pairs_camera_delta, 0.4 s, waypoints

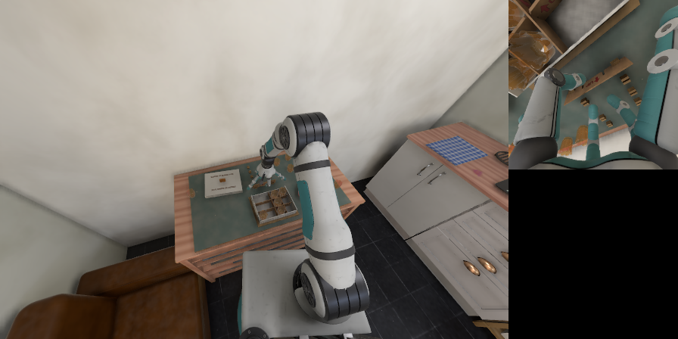R 63 63 1022, -2 59 81, -30 -78 55, 49, tips 0 -33 147, 113 -37 129, 19 27 147, -19 27 147, -113 -37 129. Base. Camera 899, 0 -64 -77

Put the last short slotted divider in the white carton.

position x=+1 y=+4 z=+2 rotation rx=+0.2 ry=+0.1 rz=+0.2 grip=-7 thumb thumb_x=+0 thumb_y=+5 thumb_z=+0 index index_x=+0 index_y=+0 index_z=+0 middle middle_x=-3 middle_y=-3 middle_z=+0 ring ring_x=+2 ring_y=-3 ring_z=+0 little little_x=+0 little_y=+0 little_z=+0 | base forward=+0 left=+0 turn_left=+0.0
